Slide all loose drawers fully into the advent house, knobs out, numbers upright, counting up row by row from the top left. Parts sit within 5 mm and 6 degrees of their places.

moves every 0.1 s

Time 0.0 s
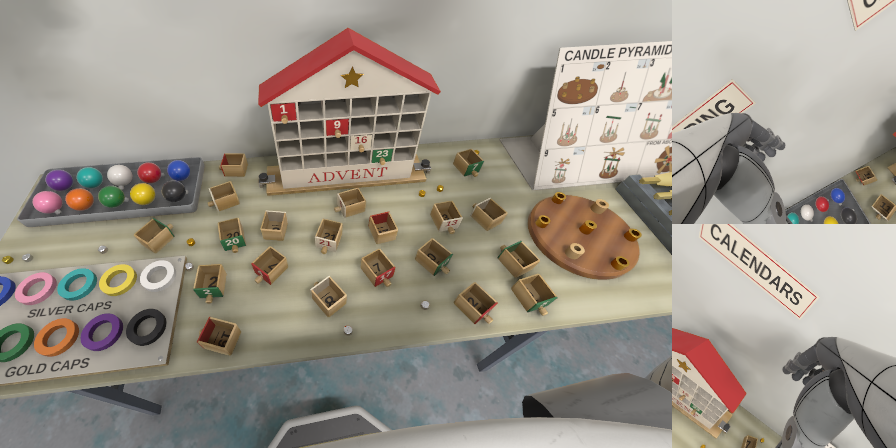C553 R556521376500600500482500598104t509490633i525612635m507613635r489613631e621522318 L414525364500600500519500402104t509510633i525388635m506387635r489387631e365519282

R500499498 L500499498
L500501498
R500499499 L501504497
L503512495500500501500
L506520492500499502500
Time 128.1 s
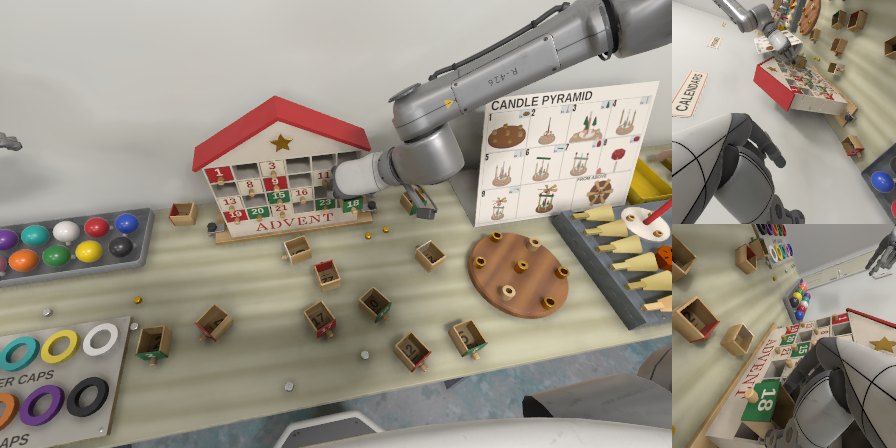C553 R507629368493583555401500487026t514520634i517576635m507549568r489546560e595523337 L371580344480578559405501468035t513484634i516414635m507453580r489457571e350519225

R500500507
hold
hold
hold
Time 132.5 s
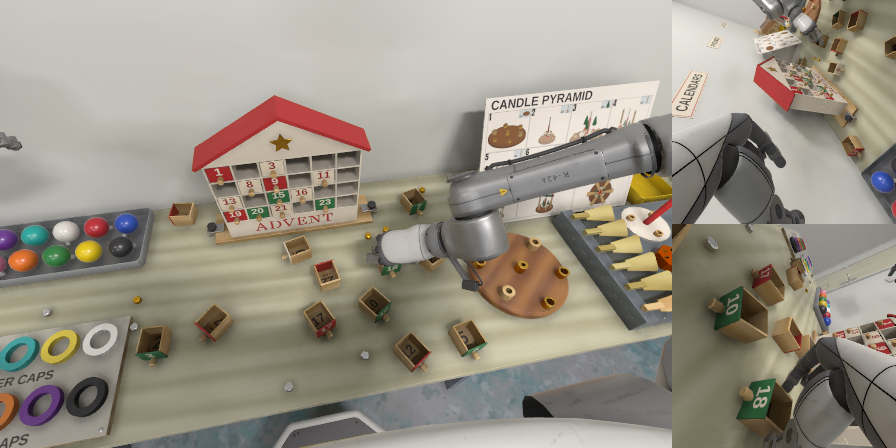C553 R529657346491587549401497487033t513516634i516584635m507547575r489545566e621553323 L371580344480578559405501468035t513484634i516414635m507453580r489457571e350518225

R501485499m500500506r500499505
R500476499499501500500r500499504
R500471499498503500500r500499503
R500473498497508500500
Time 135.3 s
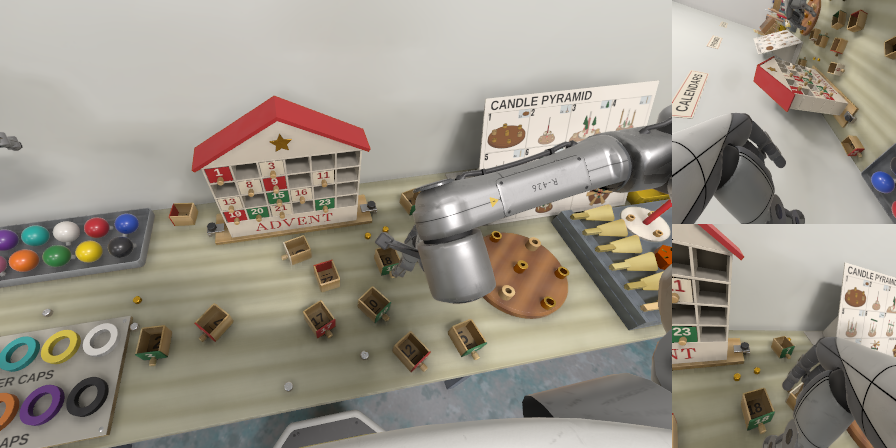C553 R533635333473595516550499587037t513514634i516588635m507547580r489544572e613565328 L371580344480578559405500468035t513484634i516414635m507453580r489457571e350518225

R504496494504522505500e450466537
R504496493505525506500e454489526
R504498491506527507500e458506519
R503499491507527506500e457511517
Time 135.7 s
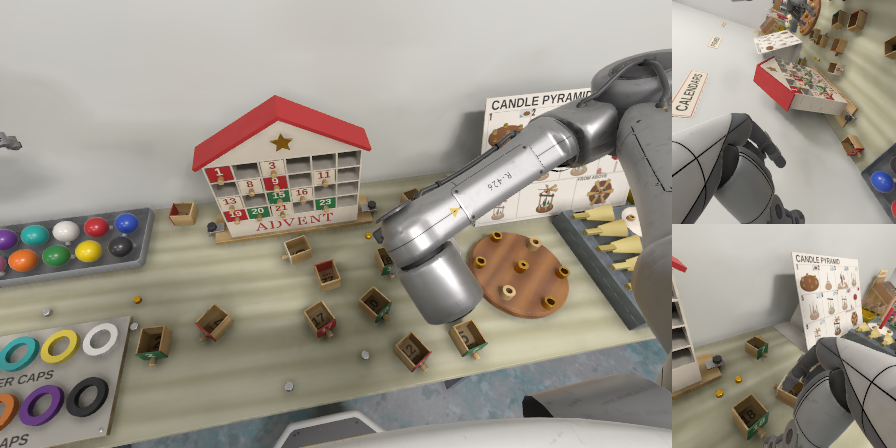C553 R534633330472590533577500564037t513514634i516588635m507547580r489544572e595558339 L371580344480578559405501468035t513484634i516414635m507453580r489457571e350518225

R501501492507526505500e445500519
R500503494507525504500e438489519
R500505498507521503500e447489513
R500508500506517502500e463497507
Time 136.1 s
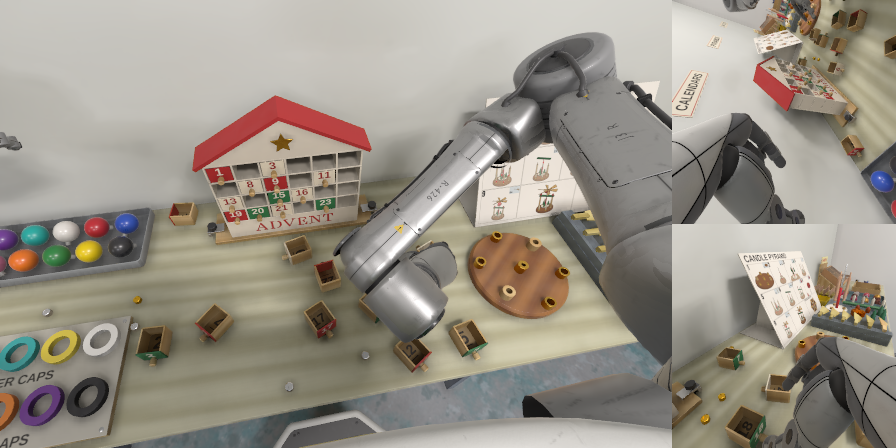C553 R535634329479585549592500539037t513514634i516588635m507547580r489544572e574558346 L371580344480578559405501468035t513484634i516414635m507453580r489457571e350518225

R500511502503511501500e475499503
R500512504501507500500e481496503
R500508503e488495502
R500503501500501500500
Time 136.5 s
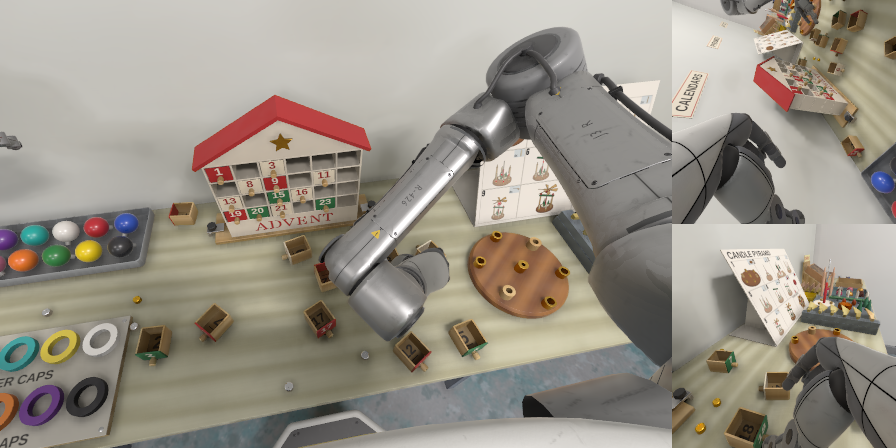C553 R534638331484583554596500528037t513514634i516588635m507547580r489544572e565557347 L372580344480578559405501468035t513484634i516414635m507453580r489457571e350519225

hold
hold
R500503504e493494500
R498508509e486487502
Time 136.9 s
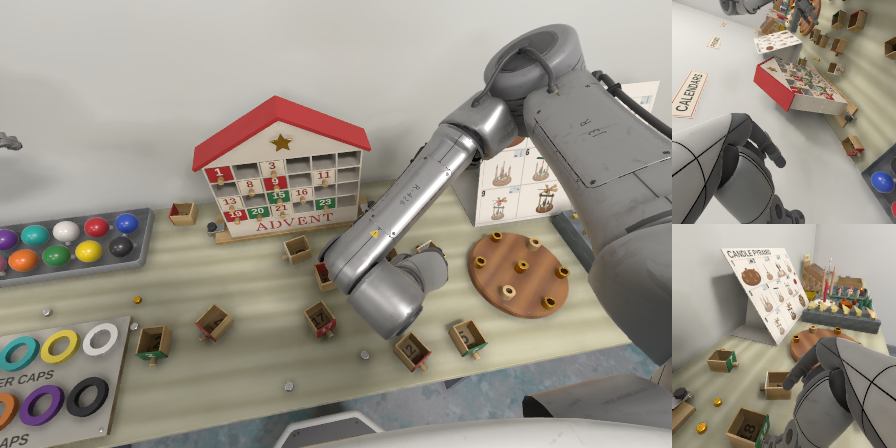C553 R534639332484583554596500528037t513514634i516588635m507547580r489544572e564556347 L372580344480578559405501468035t513484634i516414635m507453580r489457571e350518225

R496514515e480484502
R495518519e485490501
R496521518e490501499
R497522513t500502500i500498500e497510499
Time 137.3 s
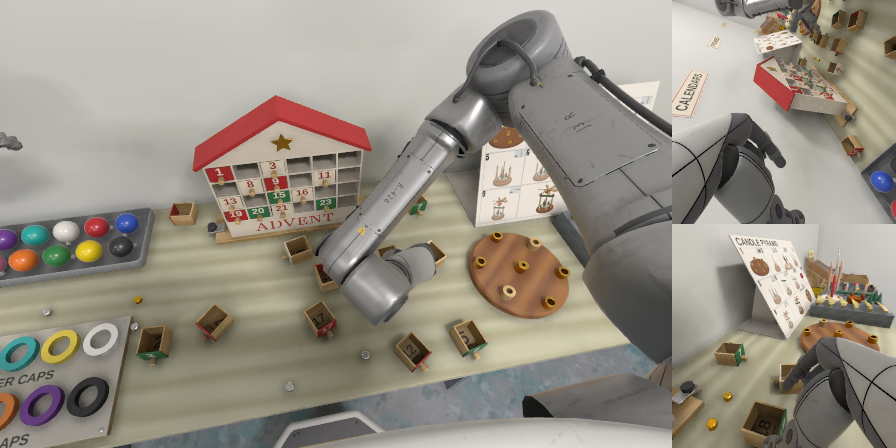C553 R532647340484583554596500528037t513514634i516588635m507547580r489544572e558553348 L372580344481578559405501468035t513484634i516414635m507453580r489457571e350518225

R499522506500500500500t501505500i500495500e498515499
R501522502t501509500i500491500
R501519499t502510500i500490500
R501514499t501508500i500494500
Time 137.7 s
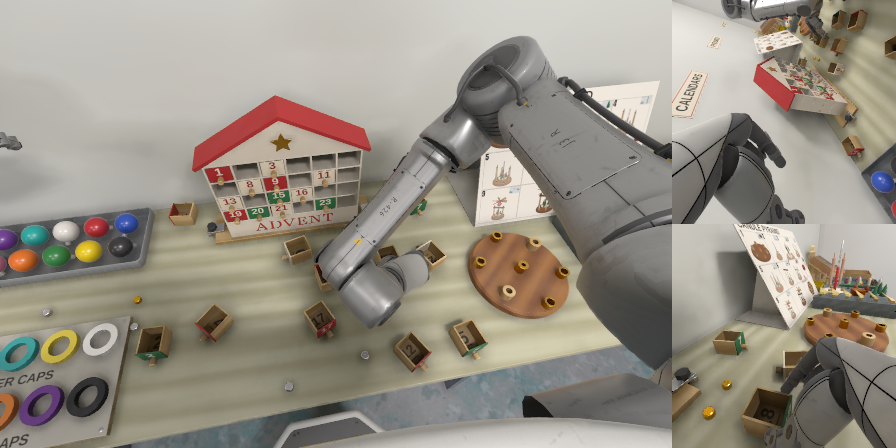C553 R531656341484583554596500528025t514522634i516580635m507547580r489544572e557560347 L372580344480578559405501468035t513484634i516414635m507453580r489457571e350518225

R501507499t499497500i500499500
R501502499t500501499i501494499m500500499r500500499
Rt500507498i501489498m500500497r500500497
Rt501513497i502487497m500500496
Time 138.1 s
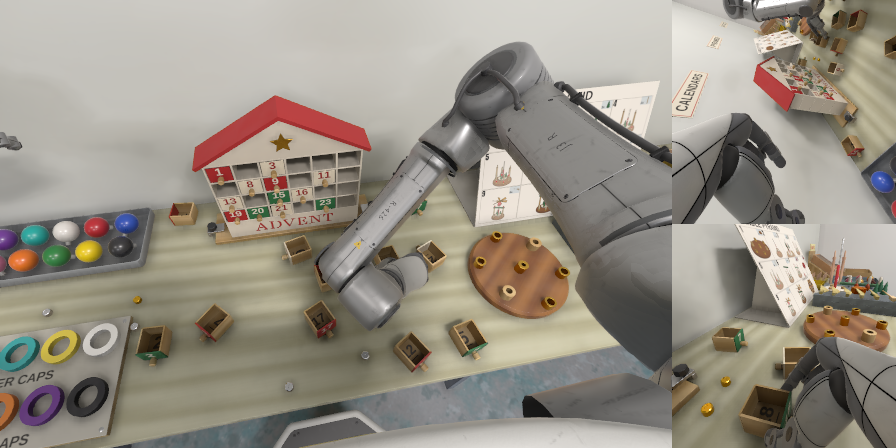C553 R531657341484583554596500528025t514521634i517577635m507547578r489544570e557561347 L372580344480578559405501468035t513484634i516414635m507453580r489457571e350518225

Rt501513498i501489498r500500497
Rt501515498i501487498m500500497r500500497
Rt501515498m500500497r500500497
Rt501514497i501486497m500500497r500500497
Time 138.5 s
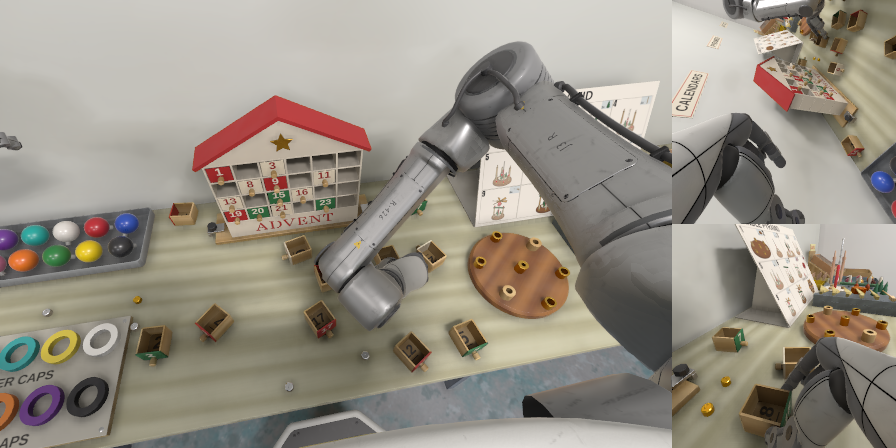C553 R531657341484583554596500528024t514522634i516578636m507547574r489544566e557561347 L372580344480578559405501468035t513484634i516414635m507453580r489457571e350518225

Rt501513498m500500497r500501497
Rt501513498m500500497r500501497
R501498499t501514497m500500497r500501497
R501493499t501514497m500500497r500501497
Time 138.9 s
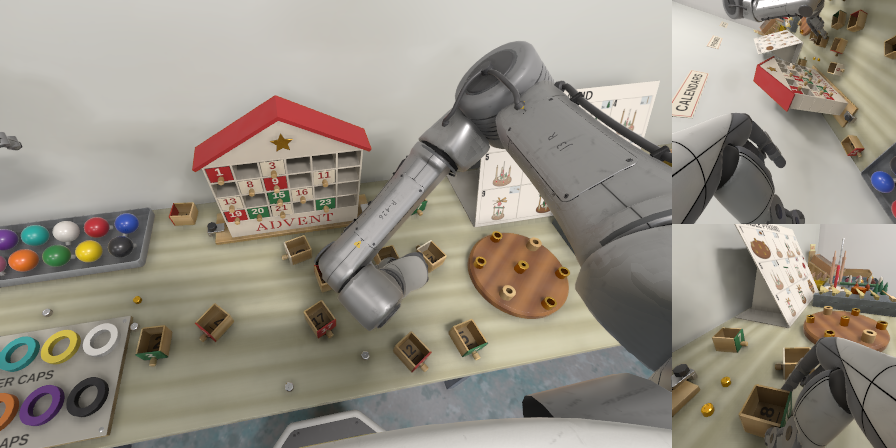C553 R531657341484583554596500528024t514522634i516577635m507547571r489545562e557561347 L372580344480578559405501468035t513484634i516414635m507453580r489457571e350518225

R501486499t501515497m500501497
R500476500t501514497r500501499
R498469502499500500500t501514497m500501499r500501499
R494468505498499500500t501514497m500501499
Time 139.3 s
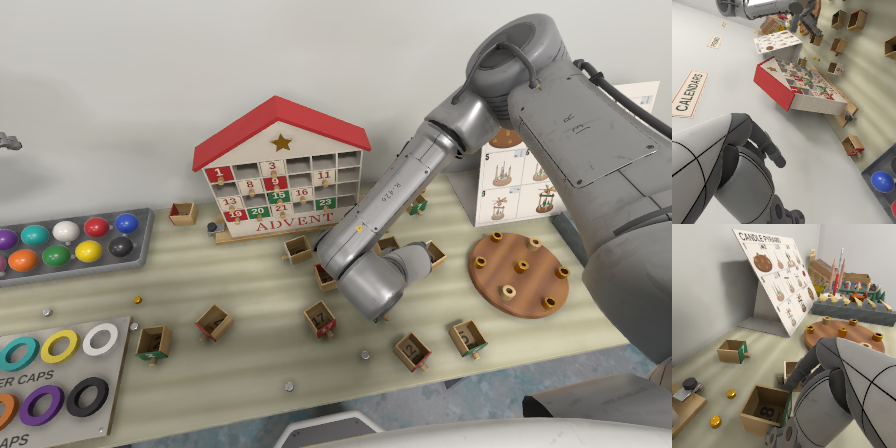C553 R530647341484583553596500528025t514522634i516577635m507548568r489546560e558554348 L372580344480578559405501468035t513484634i516414635m507453580r489457571e350518225

R490472508498499499500t501514497
R484475512496499499500t501514497
R479477516495498498500t501514497
R474475520494498498500t501514497
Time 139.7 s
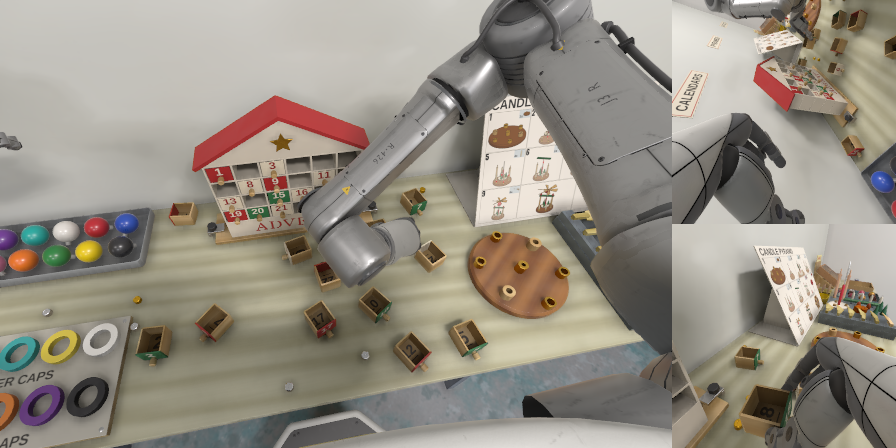C553 R523637347485587547595500530025t514522634i516577635m507549568r489546560e558542348 L372580344480578559405501468035t513484634i516414635m507453580r489457571e350518225

R471473523493498498500t501514498
R474475522493498499500t501514498
R480481520495498499500t501514498
R487488517t501514497
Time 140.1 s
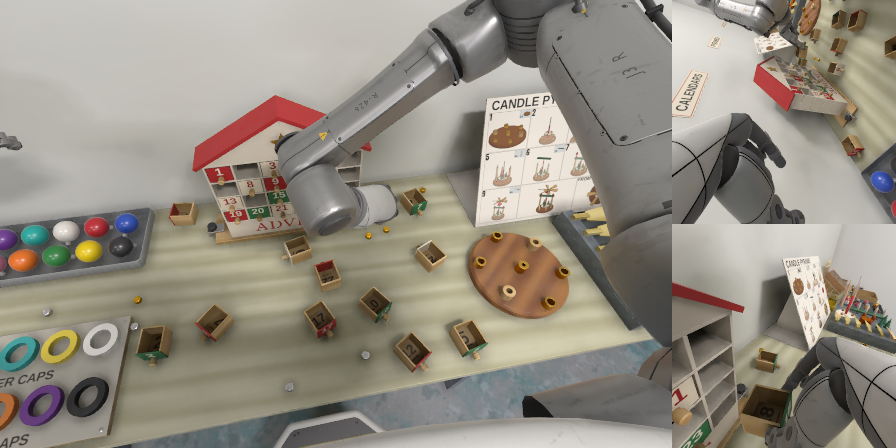C553 R513628355487591539595500532025t514522634i516577635m507549568r489546560e557532347 L372580344480578559405501468035t513484634i516414635m507453580r489457571e350518225

R494494513499499500500t501514497
R498498507t501514497
Rt500514497
Rt500514497
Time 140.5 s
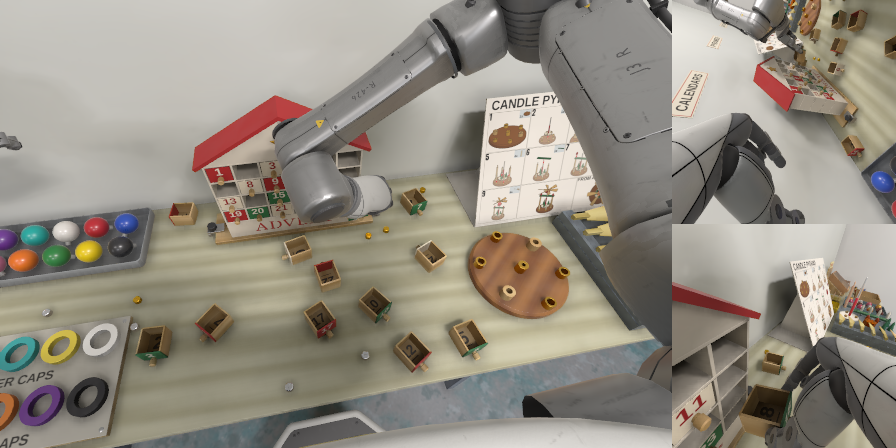C553 R512627358486591539594500533025t514522634i516577635m507549568r489546560e557531347 L372580343480578559405501468035t513484634i516414635m507453580r489457571e350518225

Rt500514497
Rt500514497
R501500501502500500500t500514497
R501500504503500501500t500514498
R500500507t500514498
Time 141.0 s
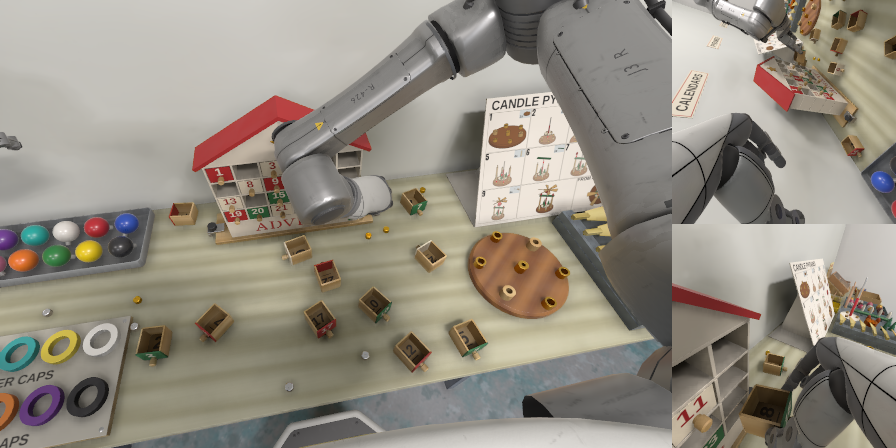C553 R512628359486591540594500533025t514522634i516577635m507549568r489546560e556531347 L372580343480578559405501468035t513484634i516414635m507453580r489457571e350518225

R500499509t500514498
R500499507t500514497
R500498505t500514497
R501498503501501500500t500514497
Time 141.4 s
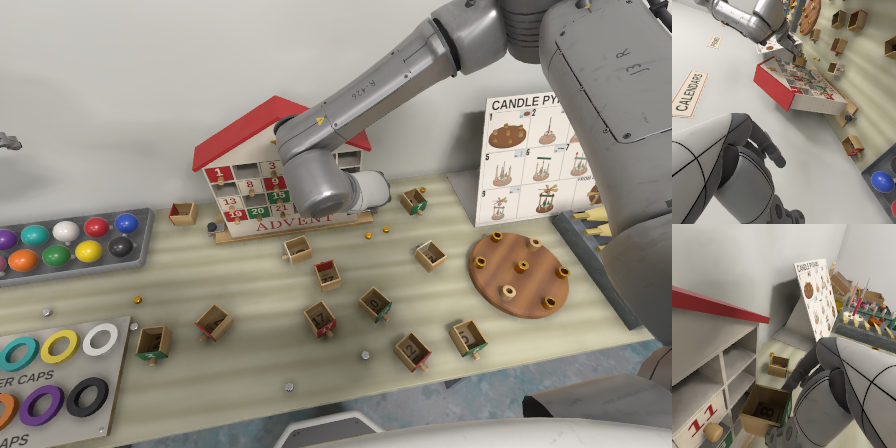C553 R511627362486590541594500533025t514522634i516577635m507549568r489546560e557531347 L372580343480578559405501468035t513484634i516414635m507453580r489457571e350518225

R502497502502502501500t500514497
R500499500505504502500t500514497
R498501499508507502500t500514497
R497503499510510502500t500514497
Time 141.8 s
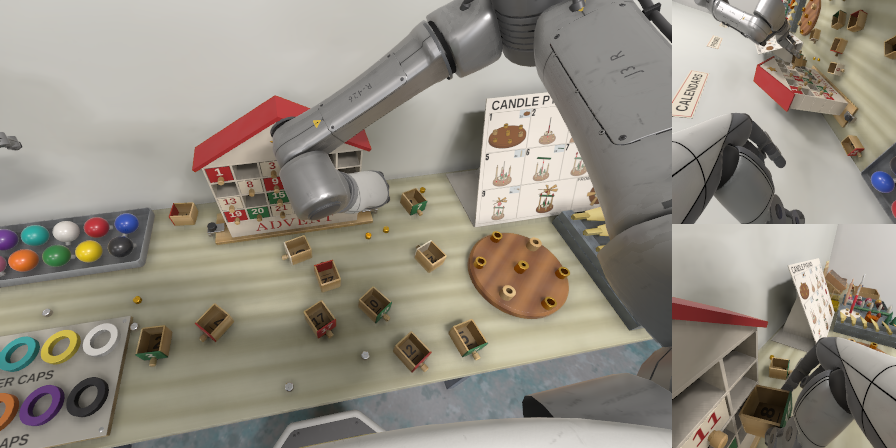C553 R510627363487587547596500527025t514522634i516577635m507549568r489546560e555533347 L372580343480578559405501468035t513484634i516414635m507453580r489457571e350518225

R496504500510510503500t500514497
R496504502507508502500t500514497
R498502505504505501500t500514497
R499501508t500514498
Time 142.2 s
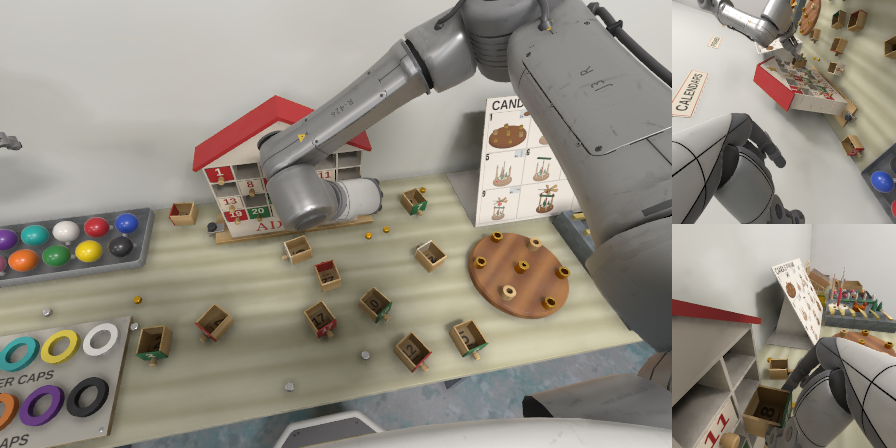C553 R509629365491581557599500516025t514522634i516577635m507549568r489546560e550537347 L372580343480578559405501468035t513484634i516414635m507453580r489457571e351518225

R499501510t500514498
R499500511t500514498
R499499509t500514497
R500499505t500514497
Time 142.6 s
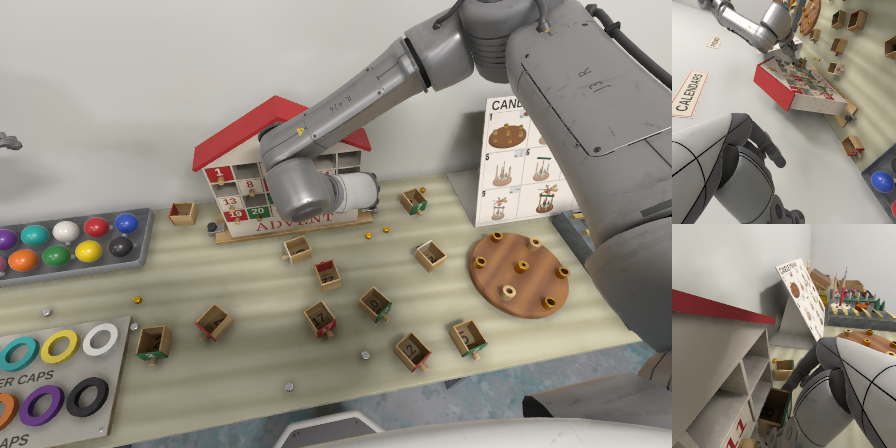C553 R508629369491581558599500516025t514522634i516577635m507549568r489546560e550537347 L372580343480578559405501468035t513484634i516414635m507453580r489457571e350518225

R501499501t500514497
Rt500514497
Rt500514497
Rt500511498i502490498
Rt500504500i501496500
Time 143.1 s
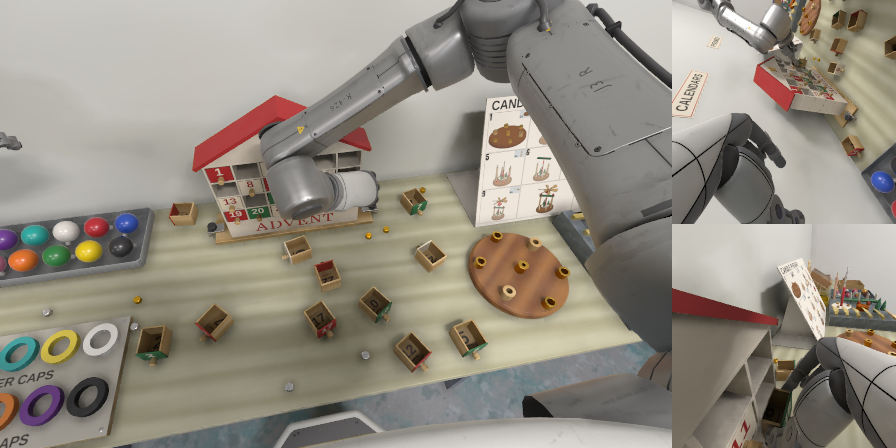C553 R508629370491581558599500516025t514522634i516577635m507549568r489546560e550537347 L372580343480578559405501468035t513484634i516414635m507453580r489457571e350518225

Rt500499500i500501500
hold
Rt500499500
Ri500501500
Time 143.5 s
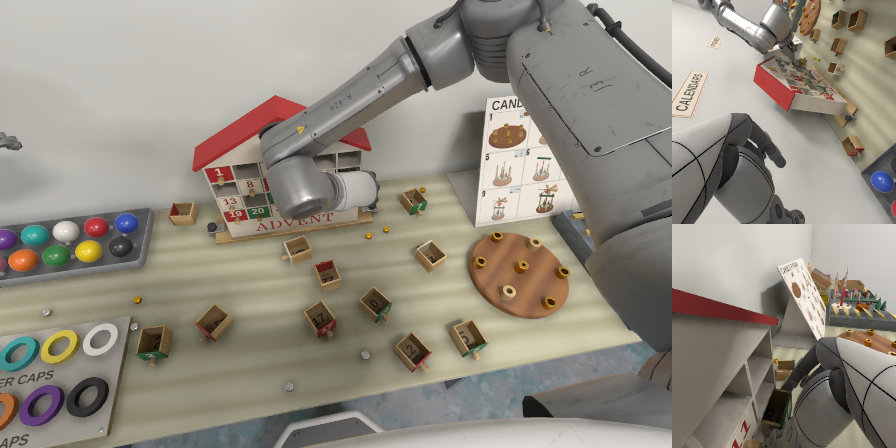C553 R508629370491581558599500516028t514520634i516579635m507549568r489546560e550537347 L372580343480578559405501468035t513484634i516414635m507453580r489457571e350518225

Rt500497500i500503500
Rt500496500i500504500
Rt500497500i500504500m500499502r500499502
Rt500499500m500499506r500499505
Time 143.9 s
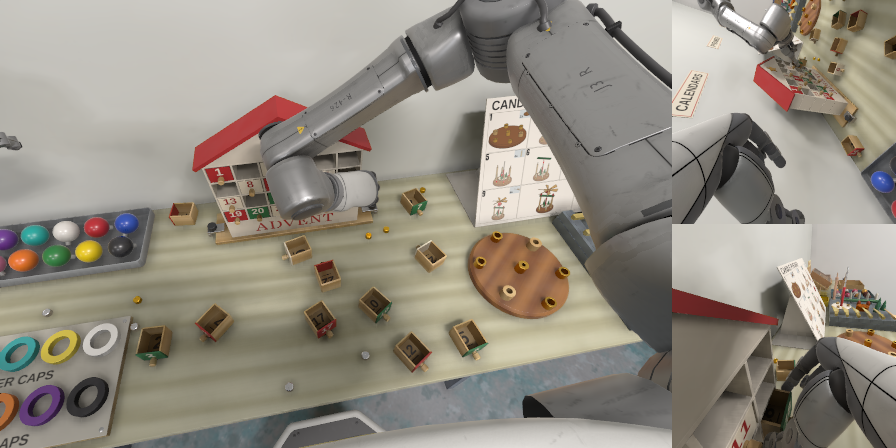C553 R508629370491581558599500516033t513516634i516583635m507548568r489546560e550537347 L372580343480578559405501468035t513484634i516414635m507453580r489457571e350518225

Ri500502500m500498508r500497507
R502499494i500502500m500499508r500498507
R503500488m500500506r500499506
R504501481t500499500m500501504
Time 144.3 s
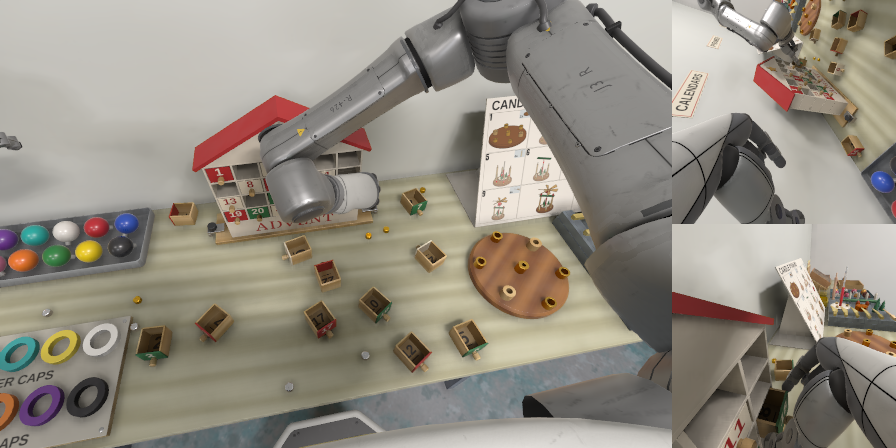C553 R508629368491581558599500516033t513516634i516585635m507547577r489543569e550537347 L372580343480578559405501468035t513484634i516414635m507453580r489457571e350518225

R504503478r500500502
R499505479r500500501
R494508484m500500501
R487508490
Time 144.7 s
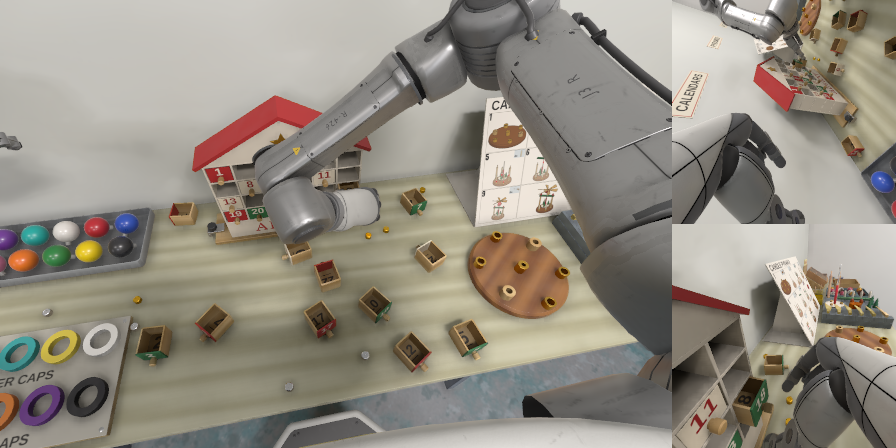C553 R508631360490581558599500516034t513516634i516585635m507547580r489544571e547540347 L372580344480578559405501468035t513484634i516414635m507453580r489457571e350518225

R483507494
R484504498
R488501501
R494499506
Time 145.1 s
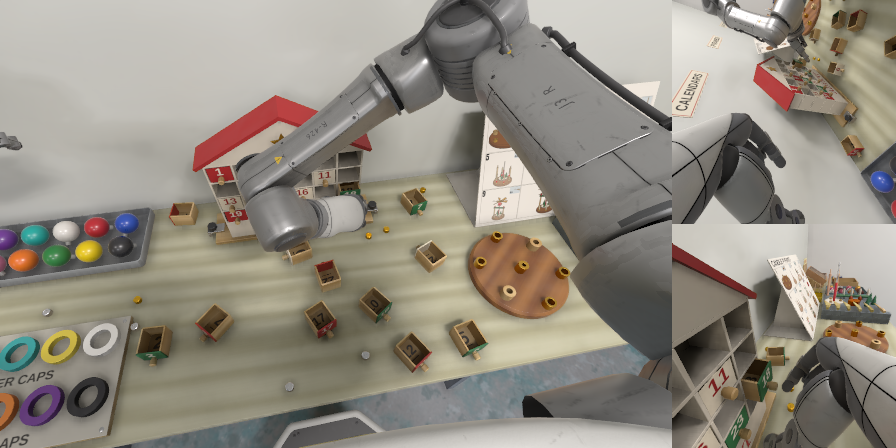C553 R502633359491581558599500516034t513516634i516585635m507547580r489544571e542543347 L372580344481578559405501468035t513484634i516414635m507453580r489457571e351518225

R497499510
R499499513
R499499514
R499499512
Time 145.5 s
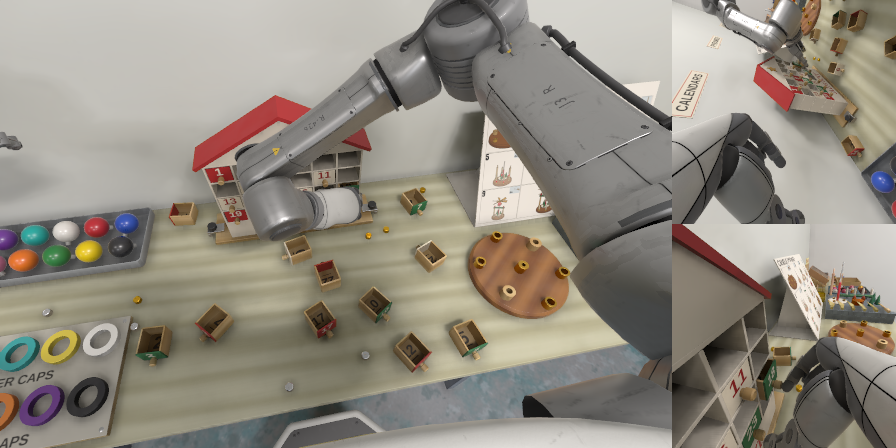C553 R500633364491581557599500516034t513516634i516585635m507547580r489544571e541543347 L372580344480578559405501468035t513484634i516414635m507453580r489457571e350518225

R499499509
R500499505
hold
hold
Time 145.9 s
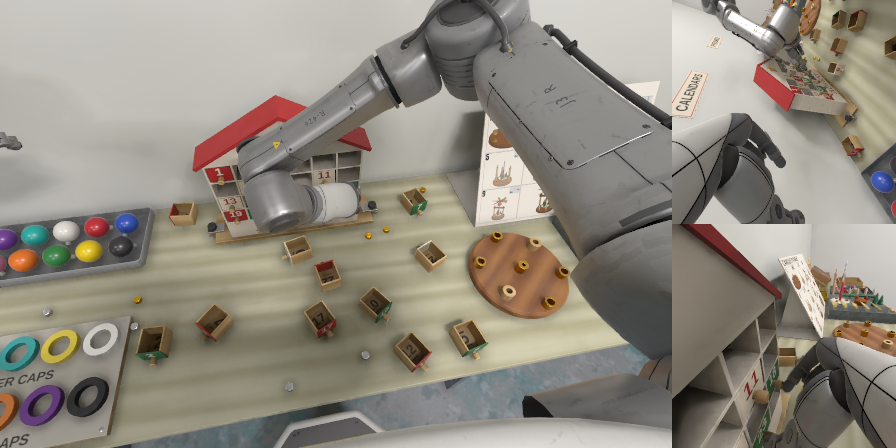C553 R499633367491581557599500516035t513516634i515586635m507547580r489544571e542542347 L372580343480578559405501468035t513484634i516414635m507453580r489457571e350518225

hold
R502498495t500498500i501502500
R502496491500499500500i501503500
R502490487498496500500
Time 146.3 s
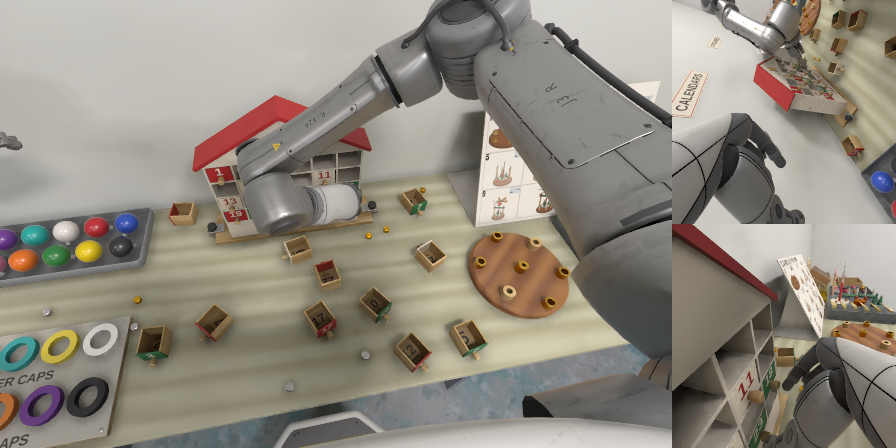C553 R500632365490581557599500517037t513514634i516588635m507547580r489544571e542542346 L372580343480578559405501468035t513484634i516414635m507453580r489457571e351518225

R500483486495492499500
R498479484490487497500
R496478483487482496500e509471498
R494478483485479494500
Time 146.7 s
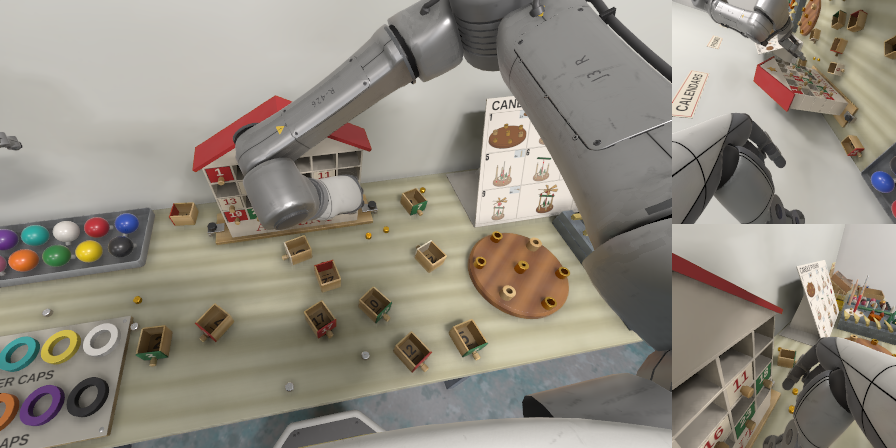C553 R498625358484589542593500537038t513514634i516588635m507547580r489544571e545533346 L372580343481578560405501468035t513484634i516414635m507453580r489457571e350519225

R492479483484477493500
R491482485484477492500
R491485487485477490500
R490488489486477489500
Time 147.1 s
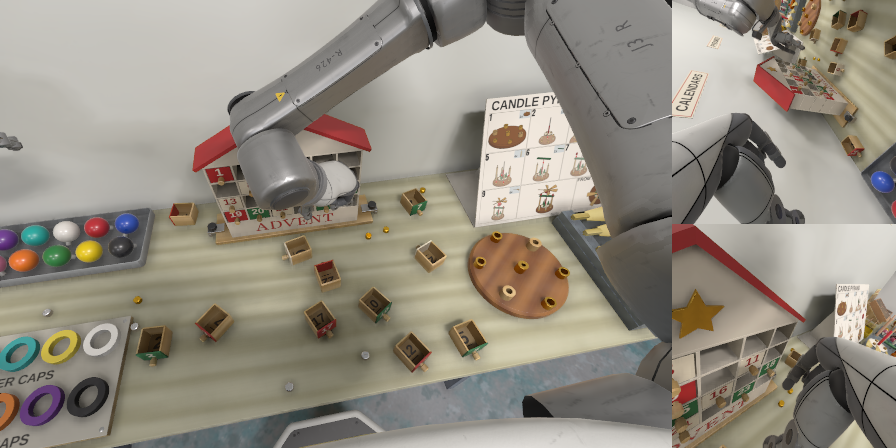C553 R494618351487598517576500565038t513514634i516588635m507547580r489544571e548523345 L372580344480578559405501468035t513484634i516414635m507453580r489457571e350518225

R489491490487476488500
R488494491488476487500
R488496492489477486500
R487498494491477485500
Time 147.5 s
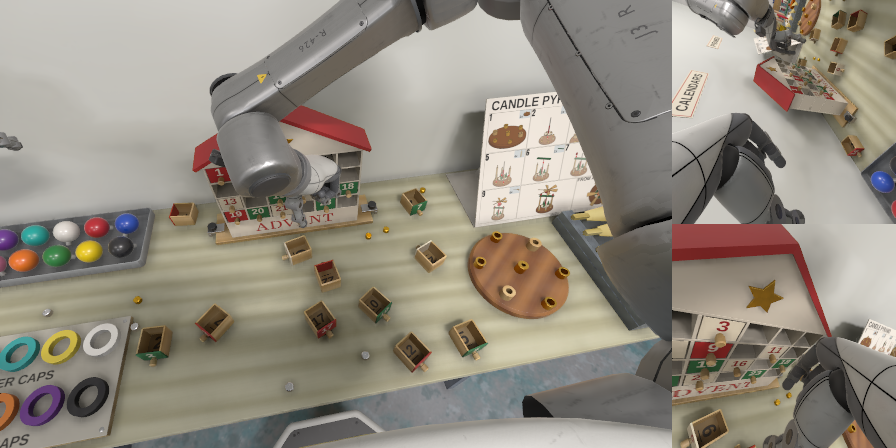C553 R489616347503600498551500586038t513514634i516588635m507547580r489544571e544519343 L372580344480578559405501468035t513484634i516414635m507453580r489457571e350518225

R487500495492477485500
R486503496493476484500
R486505496494476483500
R486508498496477483500
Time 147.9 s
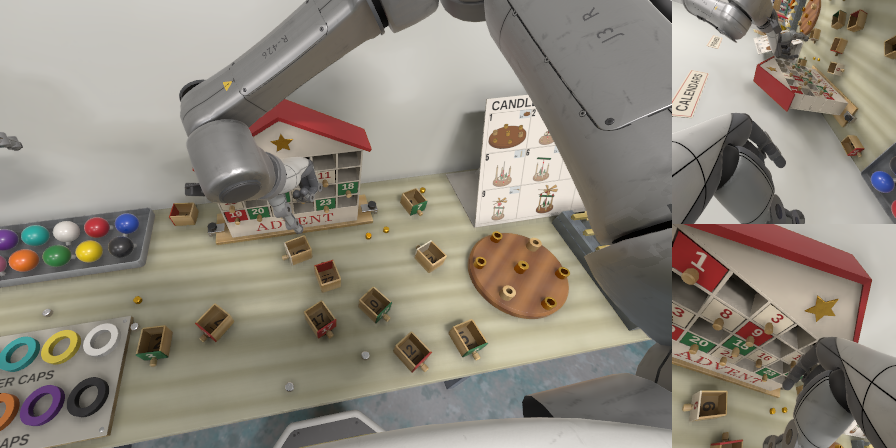C553 R484618346529596494519500598038t513514634i516588635m507547580r489544571e534518341 L372580344480578559405501468035t513484634i516414635m507453580r489457571e350518225

R486510499498477483500
R486513500500476483500
R485517502501476483500
R485522503502477483500
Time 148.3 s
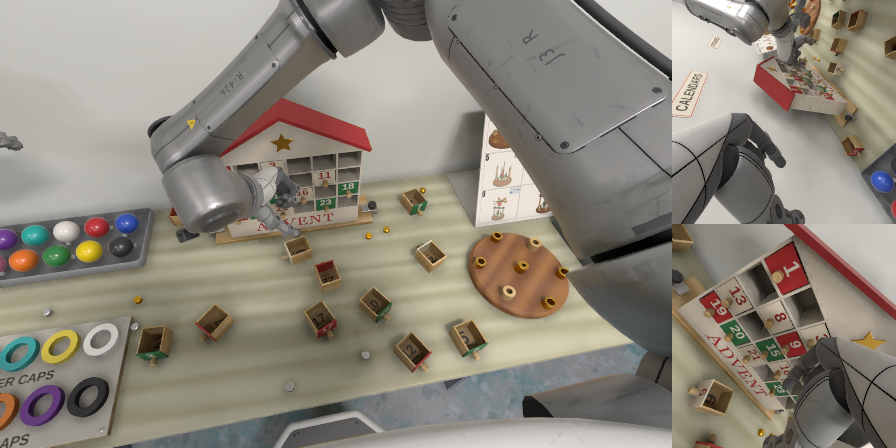C553 R479624347552585507486500599038t513514634i516588635m507547580r489544571e521521338 L372580344480578559405501468035t513484634i516414635m507453580r489457571e351518225

R486525504503478484500
R488528503504480487500
R491529503504483490500
R495526501503489494500
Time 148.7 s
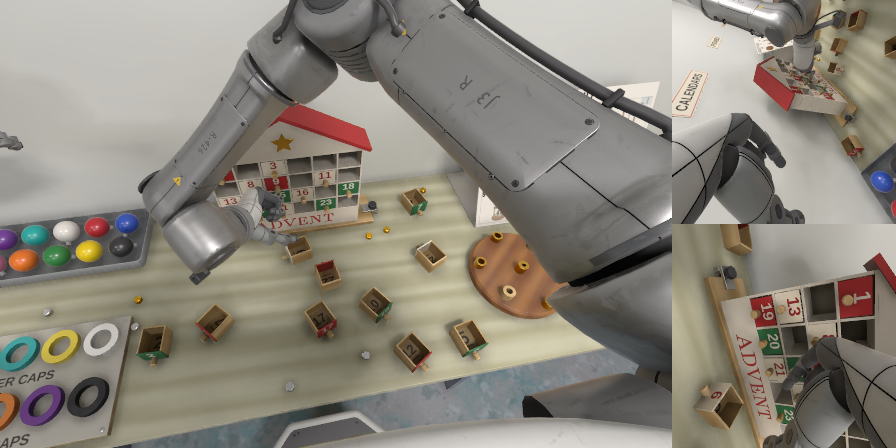C553 R474635350563574526461501592038t513514634i516588635m507547580r489544571e508530333 L372580344480578559405501468035t513484634i516414635m507453580r489457571e351518225

R498520500502495497500
R501511499
hold
hold
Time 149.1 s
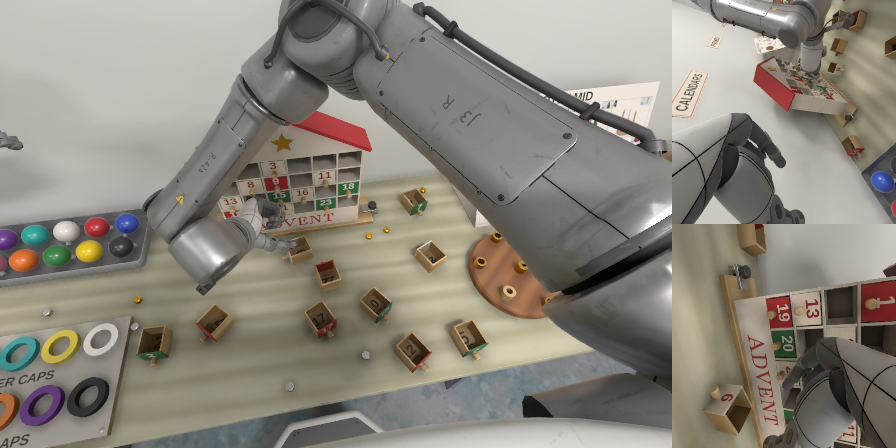C553 R474639350563572528459501591038t513514634i516588635m507547580r489544571e505534332 L372580344480578559405501468035t513484634i516414635m507453580r489457571e351518225

hold
R501505499
R500513499501499500500
R501523499
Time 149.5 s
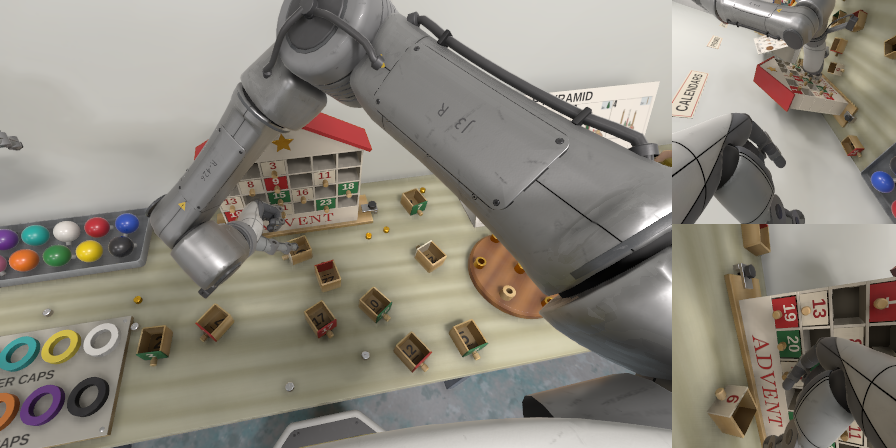C553 R474643350563572529458500591038t513514634i516588635m507547580r489544571e504536331 L372580344480578559405501468035t513484634i516414635m507453580r489457571e351518225

R501529499t500501500i500498500
R501530499t501505500i500495500e500532501
R501527499t501508500i500491500e505536503
R501521499t502509500i500490500e506530503
